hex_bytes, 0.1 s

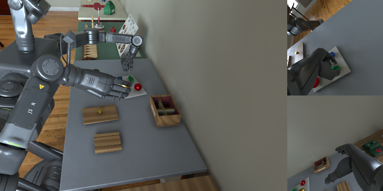R -75 385 608, 31 55 78, 92 4 -40, 96, tips 15 -12 123, 21 106 124, 4 106 125, -13 107 122, -28 104 102. L -51 710 1282, 23 97 11, 88 -26 41, 10, tips 15 -29 124, 15 -64 126, 6 -44 74, -10 -41 66, -21 -39 59. Base. Camera 782, 4 58 81, 100 -7 0

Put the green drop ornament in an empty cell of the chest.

800800800800800800000800800800800800800800800800800800800800800800800800800800800800E65800800800800800800800800800800800800800800800800800800
